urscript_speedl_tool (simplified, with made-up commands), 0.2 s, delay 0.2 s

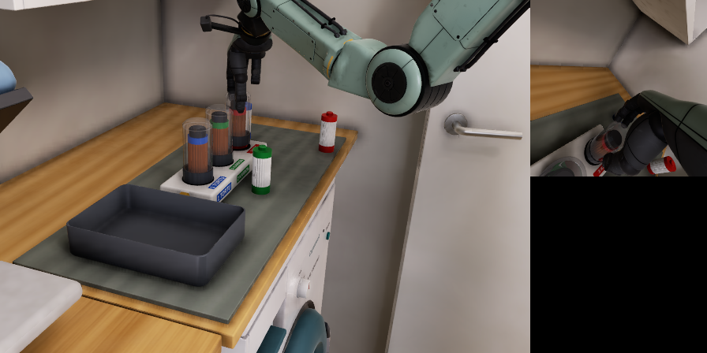R -44 317 1129, -1 100 0, -13 0 99, 63, tips 20 15 149, 30 97 150, 9 97 150, -13 49 79. Camera 474, 2 41 91, 100 -4 0

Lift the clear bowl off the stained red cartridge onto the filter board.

speedl(in_tool([-0.003, 0.001, 0.001, -0.02, -0.01, 1.45]), a=5)
rq_move(116)
set_thumb([0.000, 0.000, 0.000])
set_index([0.000, 0.000, 0.000])
set_middle([0.000, 0.000, 0.000])
set_ring([0.000, 0.000, 0.000])
